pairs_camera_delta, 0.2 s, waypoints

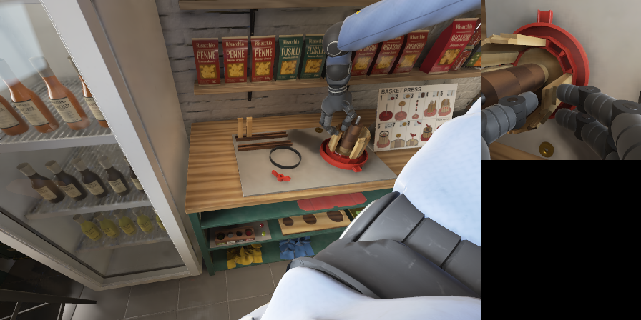R 407 -131 825, 29 68 68, -94 33 8, 20, tips 0 -38 177, 15 4 174, -15 4 174. Base. Camera 639, 0 -73 -68

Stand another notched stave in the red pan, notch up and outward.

position x=-26 y=-30 z=-15 rotation rx=-0.1 ry=-5.1 rz=-4.0 thumb thumb_x=+0 thumb_y=+0 thumb_z=+0 index index_x=+0 index_y=+0 index_z=-1 middle middle_x=+0 middle_y=+0 middle_z=+0
